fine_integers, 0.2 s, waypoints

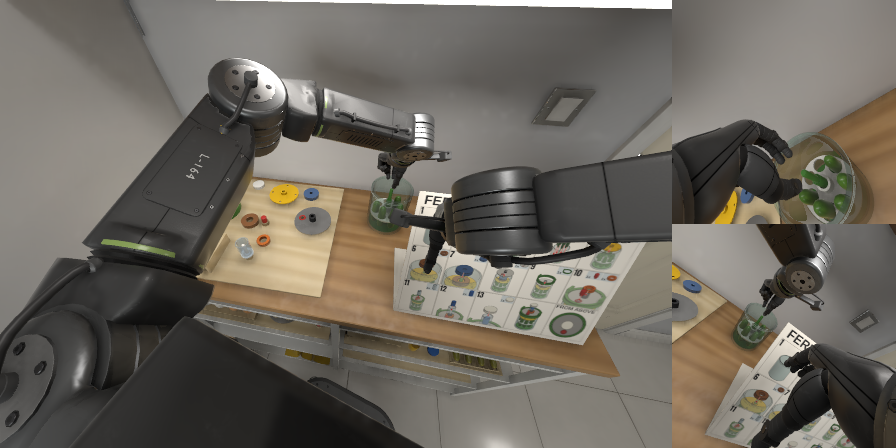R 402 -30 1106, 0 0 -100, 100 0 0, 81, tips 13 -10 103, 18 89 104, 3 90 105, -11 90 102, -24 88 86. L 643 90 1034, 0 0 -100, -89 -45 0, 27, tips 13 -19 105, 20 -59 105, 5 -59 106, -8 -33 55, -18 -33 50. Base. Head 24 49. Camera 126 31 1427, 59 27 -76, 41 -91 0
40202,-3048,110550,-22202,-22194,25,8060,1253,-1039,10328,1775,8902,10426,331,8964,10527,-1054,8994,10217,-2366,8787,8575,64259,8995,103402,-26753,16417,45,2696,1278,-1950,10476,2002,-5877,10537,512,-5934,10555,-797,-3338,5547,-1787,-3251,4996,0,0,0,4194,8601

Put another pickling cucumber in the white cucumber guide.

40191,-3006,110559,-22216,-22206,39,8060,1252,-1034,10330,1776,8898,10428,330,8961,10529,-1056,8989,10218,-2367,8783,8577,62737,13911,103114,-25865,17240,742,3924,1279,-1336,10472,2001,-6500,10535,509,-6522,10551,-797,-3345,5466,-1773,-3252,5007,-4,10,3,4199,8600
